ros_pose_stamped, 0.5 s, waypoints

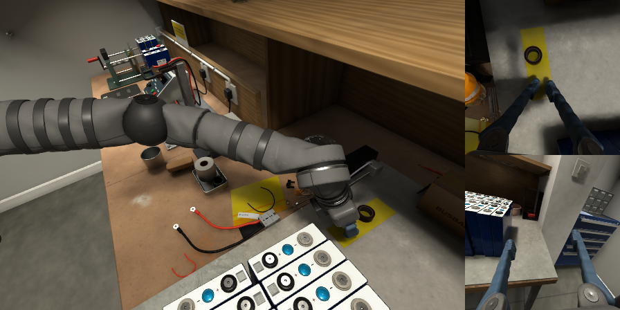R 306 -609 1008, 99 -5 -14, 1 -92 39, 124. L 754 41 831, 38 -5 -92, -14 -99 0, 14. Camera 471 -176 1359, 14 73 -67, 95 -30 -13
right_pose: {position: {x: 0.3059, y: -0.6091, z: 1.0083}, orientation: {x: 0.743, y: 0.135, z: 0.639, w: 0.148}}
right_gripper: {position: 0.1240}
left_pose: {position: {x: 0.7542, y: 0.0413, z: 0.8310}, orientation: {x: 0.978, y: -0.067, z: 0.197, w: 0.012}}
left_gripper: {position: 0.0144}

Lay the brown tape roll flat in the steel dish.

right_pose: {position: {x: 0.3060, y: -0.6091, z: 1.0083}, orientation: {x: 0.743, y: 0.135, z: 0.639, w: 0.148}}
left_pose: {position: {x: 0.8129, y: 0.0647, z: 0.8493}, orientation: {x: 0.958, y: -0.066, z: 0.280, w: 0.019}}
left_gripper: {position: 0.0600}
